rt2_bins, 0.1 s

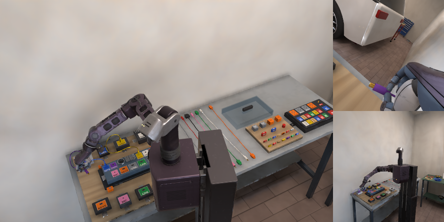R 464 -324 107, -1 17 -99, 89 44 7, 0, tips 14 31 90, 16 44 91, 6 38 53, -8 36 47, -18 35 43. Base. Camera 87 679 1311, -4 -75 -65, -99 10 -6

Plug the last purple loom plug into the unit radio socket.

0 124 126 134 116 121 128 255 128 128 128 128 128 128 128 128 128 128 128 128 128 128 128 128 128 128
